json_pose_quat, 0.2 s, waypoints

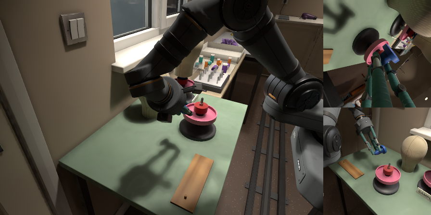R 503 -6 165, -11 -75 -66, 95 -28 16, 35. Camera 335 567 546, 34 -77 -54, -90 -43 4
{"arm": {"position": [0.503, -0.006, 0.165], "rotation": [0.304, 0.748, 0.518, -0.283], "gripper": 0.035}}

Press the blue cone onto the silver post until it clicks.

{"arm": {"position": [0.499, -0.021, 0.189], "rotation": [0.297, 0.627, 0.614, -0.377], "gripper": 0.022}}
